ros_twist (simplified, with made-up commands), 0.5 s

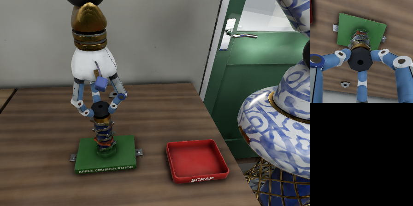R 622 13 182, 1 0 -100, 96 -29 1, 35, tips 0 -28 146, 20 14 147, -20 14 146. Base. Camera 562 389 478, -15 -78 -61, -99 14 6

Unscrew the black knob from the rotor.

twist: {linear: {x: 0.000, y: 0.000, z: 0.001}, angular: {x: -0.02, y: 0.00, z: 2.22}}
gripper: {position: 0.020}
thumb: {thumb_x: 0.000, thumb_y: -0.003, thumb_z: 0.002}
index: {index_x: 0.001, index_y: -0.003, index_z: 0.000}
middle: {middle_x: -0.003, middle_y: -0.004, middle_z: 0.000}
cmd_vel: {linear: {x: 0.000, y: 0.000}, angular: {z: 0.000}}
